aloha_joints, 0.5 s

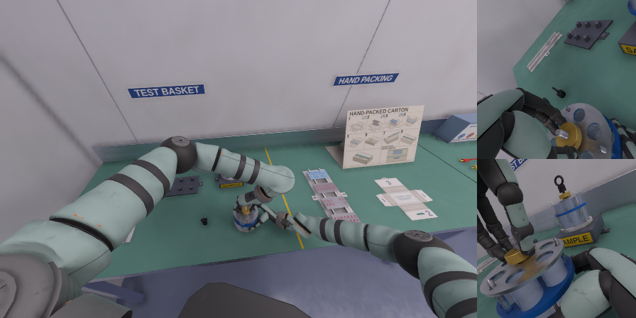R joints 60 27 -100 70 -133 -32 -71, 412 69 32, -45 83 -34, 88 48 0, 74, tips 12 -2 105, 17 89 104, 3 79 106. L joints 84 22 -93 84 138 -133 -123, 405 79 101, -1 0 -100, 30 -95 0, 25, tips 13 -20 104, 20 -59 105, 6 -56 105. Torso joints 307. Base. Camera 111 21 641, 70 19 -69, 25 -97 -2
[1.461, 0.378, -1.617, 1.465, 2.403, -2.324, -2.152, 0.31, 0.013, -0.020, 0.104, 0.020, -0.059, 0.105, 0.006, -0.056, 0.105, 1.041, 0.478, -1.745, 1.222, -2.314, -0.559, -1.240, 0.91, 0.012, -0.002, 0.105, 0.017, 0.089, 0.104, 0.003, 0.079, 0.106, 0.307, 0.000, 0.000, 0.000]

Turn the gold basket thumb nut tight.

[1.461, 0.378, -1.616, 1.467, 2.399, -2.325, -2.154, 0.51, 0.012, -0.011, 0.104, 0.020, -0.069, 0.105, 0.006, -0.068, 0.105, 1.046, 0.478, -1.749, 1.222, -2.317, -0.560, -1.237, 1.00, 0.013, -0.015, 0.101, 0.017, 0.100, 0.097, 0.003, 0.095, 0.103, 0.307, 0.000, 0.000, 0.000]
